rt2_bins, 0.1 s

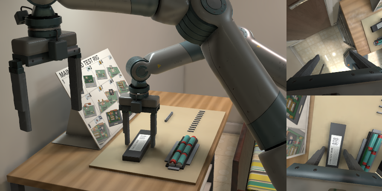R 683 -10 28, 0 0 -100, -94 -35 0, 79. L 559 458 306, 0 0 -100, 0 -100 0, 128. Base. Camera -47 962 599, 56 -76 -32, -81 -59 -1

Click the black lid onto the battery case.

0 128 128 128 128 128 128 98 128 128 128 128 128 128 0 128 128 128
